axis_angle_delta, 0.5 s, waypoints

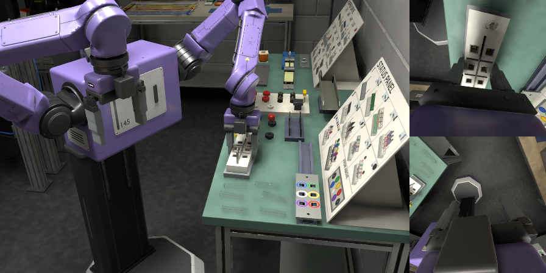R 390 -251 281, 0 0 -100, 0 -100 0, 94. L 385 151 34, 0 0 -100, 88 47 0, 58. Camera 1029 -677 672, -60 63 -49, 74 67 -4

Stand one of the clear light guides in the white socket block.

right position: 0.0 0.0 0.0
left position: 0.0 0.0 0.4; rotation: 0.87 0.27 -0.40 0.1; gripper: 7.0
